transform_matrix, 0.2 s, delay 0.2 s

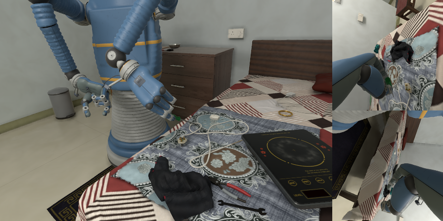R 536 -5 122, 83 31 -47, -39 92 -7, 33, tips 27 34 198, 27 116 200, 11 70 120, -19 65 107. L 638 402 175, -39 53 -75, -84 -54 5, 4, tips 26 -54 198, 29 -96 201, 11 -71 102, -19 -68 91. Camera 1341 551 518, -89 -20 -41, -19 98 -6
right matrix: -0.405 -0.389 0.827 0.536 -0.242 0.918 0.314 -0.005 -0.882 -0.073 -0.466 0.122; gripper: 0.033; thumb: 0.027 0.034 0.198; index: 0.027 0.116 0.200; middle: 0.011 0.070 0.120; ring: -0.019 0.065 0.107
left matrix: 0.382 -0.837 -0.392 0.638 -0.651 -0.545 0.528 0.402 -0.655 0.054 -0.753 0.175; gripper: 0.004; thumb: 0.026 -0.054 0.198; index: 0.029 -0.096 0.201; middle: 0.011 -0.071 0.102; ring: -0.019 -0.068 0.091

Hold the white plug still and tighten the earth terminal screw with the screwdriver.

right matrix: -0.407 -0.388 0.827 0.536 -0.241 0.919 0.312 -0.005 -0.881 -0.072 -0.468 0.122; gripper: 0.034; index: 0.027 0.116 0.199
left matrix: 0.641 -0.612 -0.462 0.621 -0.550 -0.787 0.280 0.414 -0.536 0.075 -0.841 0.202; gripper: 0.000; thumb: 0.027 -0.065 0.195; index: 0.031 -0.083 0.197
